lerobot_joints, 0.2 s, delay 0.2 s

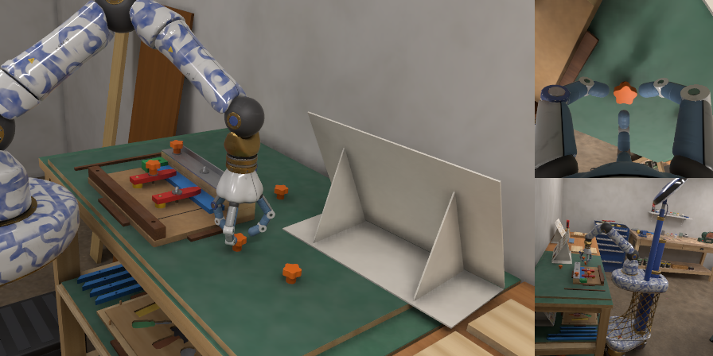R joints -2 48 -52 101 45 55 12, 448 -273 45, 0 0 -100, 16 -99 0, 46, tips 0 -31 133, 27 15 133, -27 16 133. Torso joints 530. Base. Camera -132 -1052 593, 59 71 -39, 79 -61 8
{"j1.pos": -2.0, "j2.pos": 47.8, "j3.pos": -52.4, "j4.pos": 100.9, "j5.pos": 45.2, "j6.pos": 55.1, "j7.pos": 11.7, "grip.pos": 32, "thumb_x.pos": 0.0, "thumb_y.pos": -30.7, "thumb_z.pos": 133.0, "index_x.pos": 26.6, "index_y.pos": 15.4, "index_z.pos": 132.9, "middle_x.pos": -27.0, "middle_y.pos": 15.7, "middle_z.pos": 132.9, "t1.pos": 530.2, "forward.pos": 0.0, "left.pos": 0.0, "turn_left.pos": 0.0}

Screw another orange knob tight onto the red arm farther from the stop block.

{"j1.pos": -1.2, "j2.pos": 48.9, "j3.pos": -51.0, "j4.pos": 101.3, "j5.pos": 46.5, "j6.pos": 53.2, "j7.pos": 10.8, "grip.pos": 32, "thumb_x.pos": 0.0, "thumb_y.pos": -30.8, "thumb_z.pos": 133.0, "index_x.pos": 25.3, "index_y.pos": 14.3, "index_z.pos": 132.9, "middle_x.pos": -25.6, "middle_y.pos": 14.7, "middle_z.pos": 132.9, "t1.pos": 530.2, "forward.pos": 0.0, "left.pos": 0.1, "turn_left.pos": 0.0}
